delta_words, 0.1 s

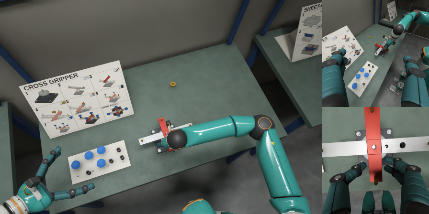R 46 1028 294, -7 97 24, 95 0 30, 41, tips 0 -30 145, 12 29 147, -12 28 146. L -254 705 118, 58 48 66, 75 2 -66, 126, tips 0 75 145, 12 -74 147, -12 -74 147. Base. Camera 1108, 1 91 41, 100 -1 0

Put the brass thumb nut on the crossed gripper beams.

R up 17 open 13t500493500i500507500m500508500 L right 0 B500500500
